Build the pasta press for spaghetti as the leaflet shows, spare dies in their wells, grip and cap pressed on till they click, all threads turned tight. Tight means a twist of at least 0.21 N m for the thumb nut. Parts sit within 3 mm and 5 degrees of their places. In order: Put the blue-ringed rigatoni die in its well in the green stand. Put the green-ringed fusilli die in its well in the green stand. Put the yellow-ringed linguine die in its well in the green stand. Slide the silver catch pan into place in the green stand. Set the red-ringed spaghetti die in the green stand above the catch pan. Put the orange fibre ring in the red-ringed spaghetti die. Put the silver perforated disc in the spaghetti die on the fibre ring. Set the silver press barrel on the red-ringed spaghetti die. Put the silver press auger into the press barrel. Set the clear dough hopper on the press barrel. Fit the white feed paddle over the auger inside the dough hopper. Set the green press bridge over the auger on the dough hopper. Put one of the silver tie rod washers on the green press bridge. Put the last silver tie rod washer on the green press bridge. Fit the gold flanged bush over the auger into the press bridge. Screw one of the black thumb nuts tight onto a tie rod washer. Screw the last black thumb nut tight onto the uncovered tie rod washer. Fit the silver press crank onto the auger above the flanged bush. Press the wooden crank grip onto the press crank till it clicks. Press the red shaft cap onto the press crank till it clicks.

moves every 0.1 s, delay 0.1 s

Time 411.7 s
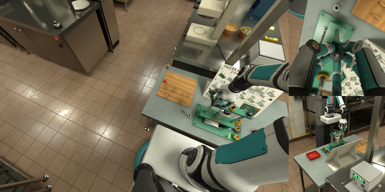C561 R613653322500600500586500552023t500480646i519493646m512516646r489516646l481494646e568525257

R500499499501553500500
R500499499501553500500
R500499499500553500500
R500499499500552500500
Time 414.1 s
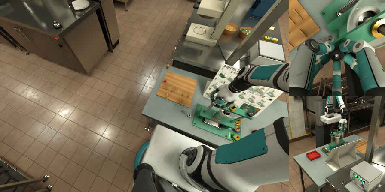C561 R613653322500600500462500408030t500477646i522493646m513518646r486518646l478493647e568525257

Rt500499500i502500500r499502500l498499500
R500499499500495500500
R500499499500476500500t500499500i501500501m501501500l499500500
R501500499500458500500
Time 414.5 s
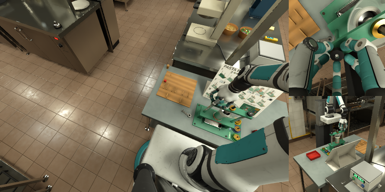C561 R613653322500600500464500407034t500475646i524492646m515520646r485520646l476492647e568525257

R501500499500449500500
R500499499500448500500
R500499499500448500500
R500499499500447500500
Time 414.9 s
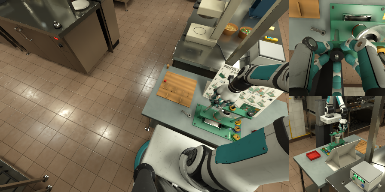C561 R613653322500600500541500409036t500474646i525492647m515521646r485521646l476492647e568525257

R500499499500447500500
R500499499500448500500
R501500499500448501500
R501500499500447501500
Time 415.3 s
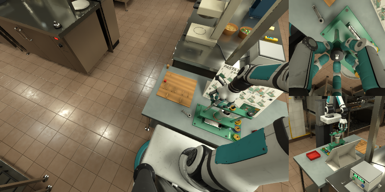C561 R613653322501600500589499455036t500474646i525492647m515521646r485521646l476492647e568525257

R500499499500447500500
R500499498500448500500
R500499498500448500500
R500500499500447500500
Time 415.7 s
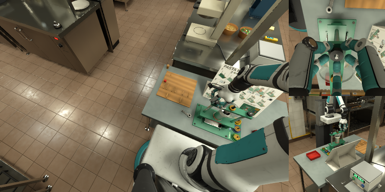C561 R613653322500600500592500540036t500474646i525492647m515521646r485521646l476492647e568525257

R500499499500447500500
R500499499500448500500
R501499499500448500500
R501500499500447500500
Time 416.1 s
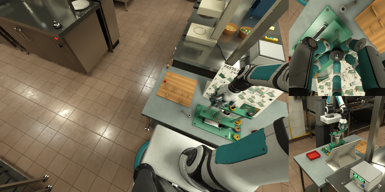C561 R613653322500600500537500593036t500474646i525492647m515521646r485521646l476492647e568525257

R500500499500447500500
R500499499500448500500
R500499499500448500500
R500499499500447500500
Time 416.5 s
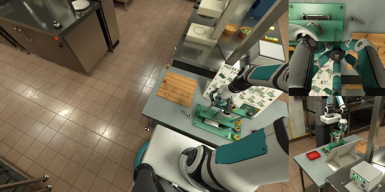C561 R613653322500600500470500595036t500474646i525492647m515521646r485521646l476492647e568525257

R500499499500447500500
R500499499500448500500
R501500499500448500500
R501500499500447500500
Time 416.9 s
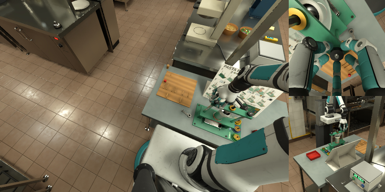C561 R613653322500600500411500546036t500474646i525492647m515521646r485521646l476492647e568525257

R500499499500447500500
R500499498500448500500
R500499498500448500500
R500499499500452500500
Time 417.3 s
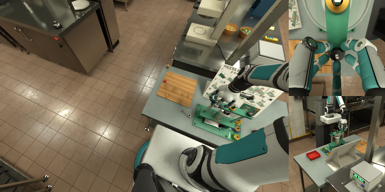C561 R613653322500600500408500461036t500474646i525492647m515521646r485521646l476492647e568525257

R500499499500471500500
hold
R500500499501499500500
hold
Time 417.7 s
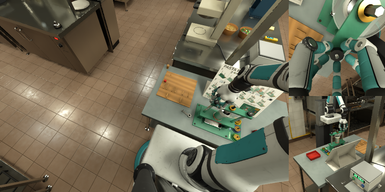C561 R613653322500600499427500431036t500474646i525492647m515521646r485521646l476492647e568525257

hold
Rt500501500i498501500m499499500r501499500l502501500
Rt500504500i495502500m498497500r502497500l505502500
hold
Rt500504501i495501500m497497501r502497501l505502500
